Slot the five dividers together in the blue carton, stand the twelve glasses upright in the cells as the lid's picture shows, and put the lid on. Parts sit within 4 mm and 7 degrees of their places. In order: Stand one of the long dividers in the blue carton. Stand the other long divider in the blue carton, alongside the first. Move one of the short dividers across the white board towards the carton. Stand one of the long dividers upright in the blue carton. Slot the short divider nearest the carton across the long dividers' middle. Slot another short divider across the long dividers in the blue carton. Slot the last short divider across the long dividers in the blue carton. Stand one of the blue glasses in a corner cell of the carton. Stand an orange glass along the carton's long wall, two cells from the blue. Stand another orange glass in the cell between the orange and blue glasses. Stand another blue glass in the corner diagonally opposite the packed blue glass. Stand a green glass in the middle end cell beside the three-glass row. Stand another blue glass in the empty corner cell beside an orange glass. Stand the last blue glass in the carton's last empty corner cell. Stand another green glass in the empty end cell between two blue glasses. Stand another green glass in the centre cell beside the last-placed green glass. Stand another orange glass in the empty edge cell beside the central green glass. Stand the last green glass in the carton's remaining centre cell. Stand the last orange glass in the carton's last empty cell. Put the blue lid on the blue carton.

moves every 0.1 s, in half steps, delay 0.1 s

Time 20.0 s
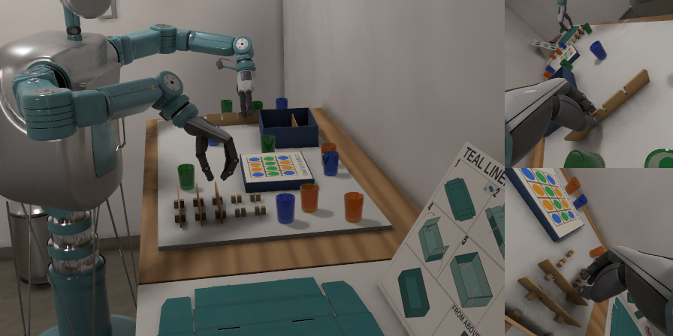C520 R473625592504596471599500513015t515532625i521561625m504561625e398575548 L487637768500600500487500599000t515462624i521448625m504448625e419580805

R497500501 L502440497500498500500t501489496i499508497m500505498
L506418494500494500500m500505498
L512414486500484500500
L518426476502474501500
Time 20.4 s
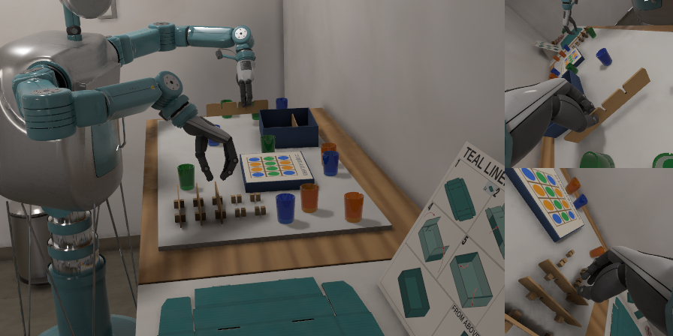C520 R472625593504596471599500513015t515532625i521561625m504561625e398575548 L487626767500600500485500599000t515462624i521448625m504448625e418578805

L524450470502468501500e506480497
L527476467502466501500
L528494465500464500500
L528500465500462500500
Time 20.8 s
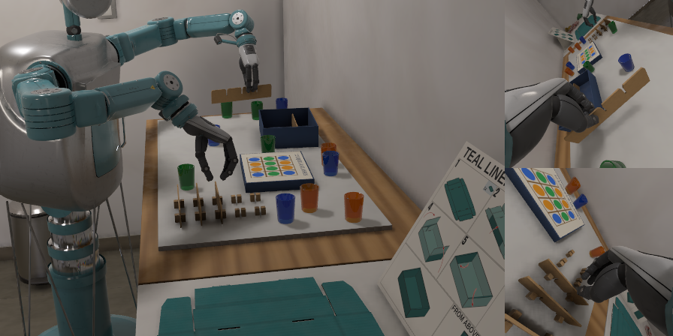C520 R472625592504596471599500513015t515532625i521561625m504561625e398575548 L492615762499600501464499593000t515462624i521448625m504448625e419574804

L528500465502462501500
L528500465502462501500
L528500465502462501500
L528500465502462501500
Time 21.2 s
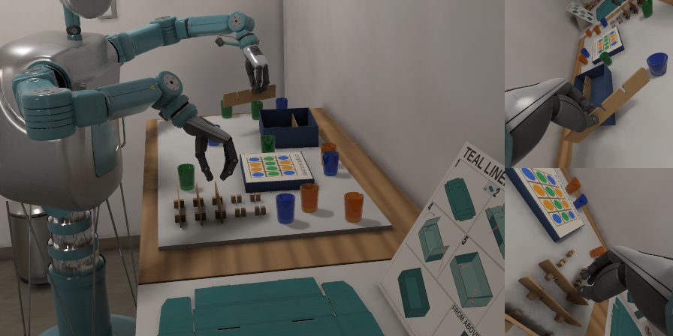C520 R472625592504596471599500513015t515532625i521561625m504561625e398575548 L498615754498600501440498580000t515462624i521448625m504448625e422573803

L528500465502462501500
L528500465500462500500e522482485
L527500467500464500500
L527500467502464501500
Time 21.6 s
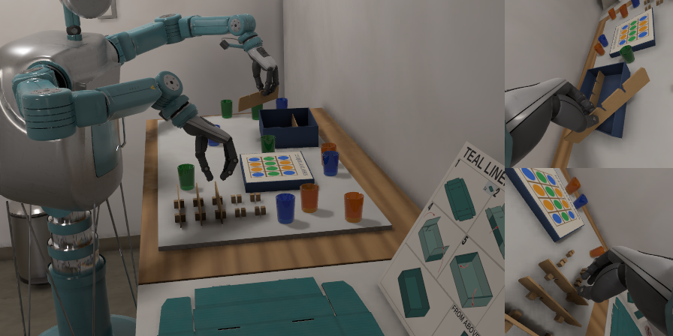C520 R472625593504596471599500513015t515532625i521561625m504561625e398575548 L505615746497600502419496558000t515462624i521448625m504448625e428570799

L528502465502462501500
L528504465499462502500
L527508467499462502500
L526514469501464503500
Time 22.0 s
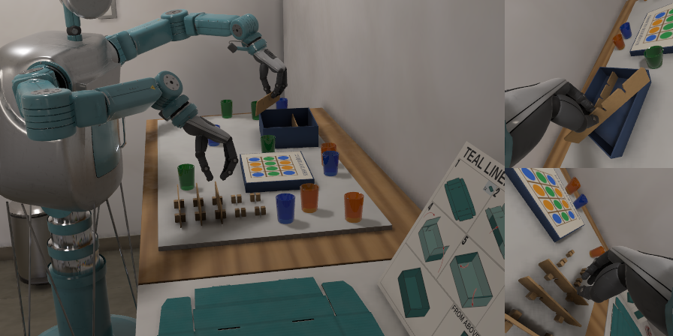C520 R472625592504596471599500513015t515532625i521561625m504561625e398575548 L511615739495600501406495535000t515462624i521448625m504448625e435567793

L522516473502472501500
L514514483500482500500
L507510492500490500500
hold
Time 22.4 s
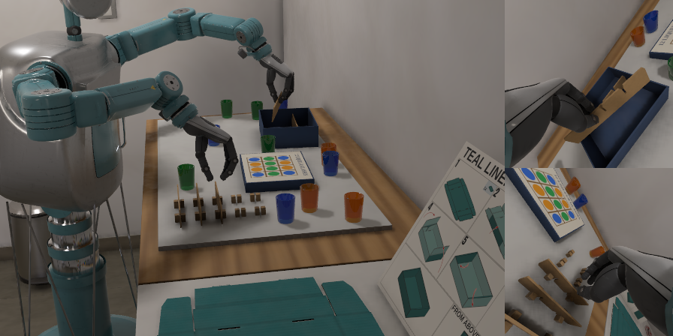C520 R472625592504596471599500513015t515532625i521561625m504561625e398575548 L514618735494600500402494517000t515462624i521448625m504448625e439566788

L501502498500498500500
hold
hold
R500506500 L497500501499502497500
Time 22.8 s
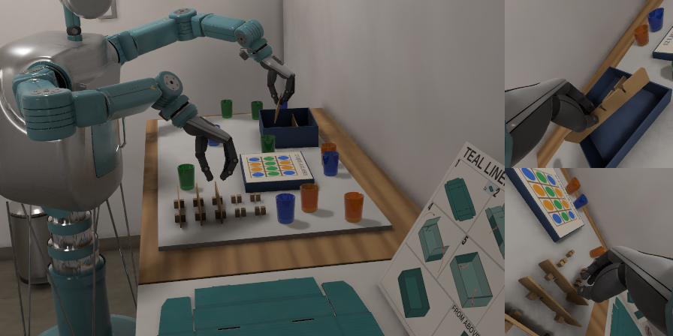C520 R472625592504596471599500513015t515532625i521561625m504561625e398575548 L515619734494600500401494516000t515462624i521448625m504448625e440566788

R500510500 L497502501499502493500
R500512500 L497502501499502493500
R500512500 L498502499499502493500
R500514500 L498502499499502493500
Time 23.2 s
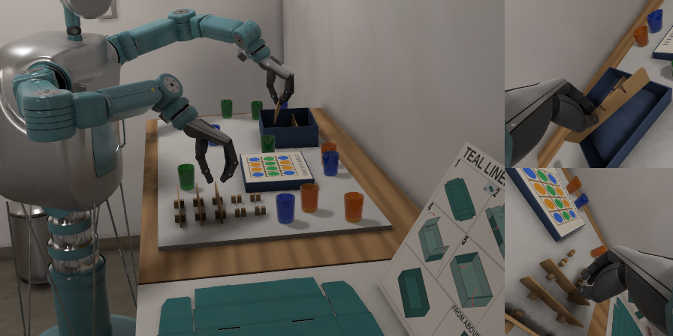C520 R472627592504596471599500513015t515532625i521561625m504561625e398576548 L514619734498600500401498517000t515462624i521448625m504448625e438567789

R500514500 L497504501499502493500
R500514500 L497504501499502493500e491496509
R500512500 L500502500499502493500
R500512500 L500502500499500493500
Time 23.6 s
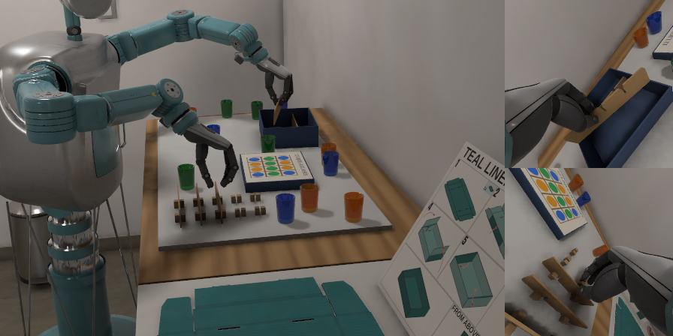C520 R472630592504596471599500513015t515532625i521561625m504561625e398577548 L514620734503600500402503519000t515462624i521448625m504448625e437567791

R500514500 L497506501498500495500
R500514500 L497516501
R500514500 L499526502499496497500
R501512498 L497530501501486498500
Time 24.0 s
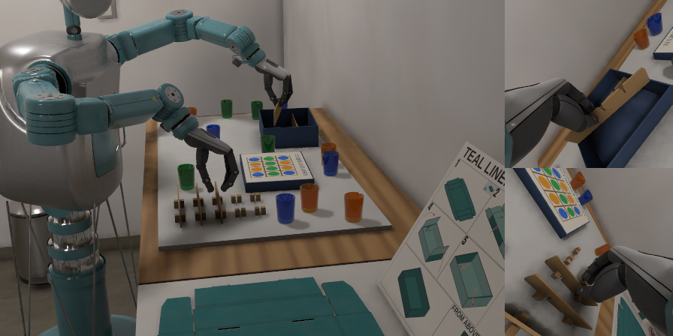C520 R472633592504596471599500513015t515532625i521561625m504561625e398578548 L514621734506600499402506519000t515462624i521448625m504448625e436568792

R500512500 L496530500500478500500
R500510500 L494534499500476500500
R500510500t500504500i500497500m500498500 L496538500500478500500
R500508500t500506500i500495500m500495500 L497538501500486500500
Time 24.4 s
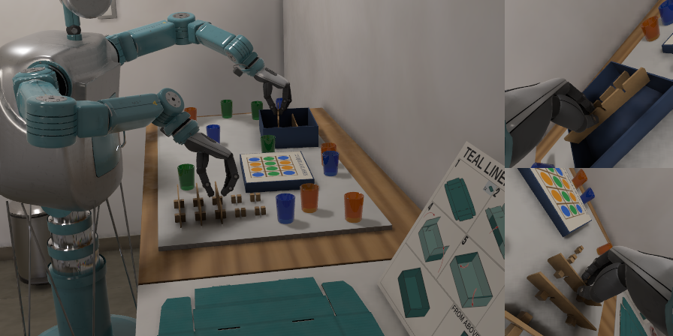C520 R472635592504596471599500513015t515532625i521561625m504561625e398579548 L513629734507600500400507504000t515462624i521448625m504448625e438571790

R500508500t500506500i500495500 L500536500t502489496i500507497
R500508500t500506500i500495500m500495500 L500528500
R500508500t500506500i500495500m500495500 L500520500
R500506500t500505500i500495500m500495500 L500510500
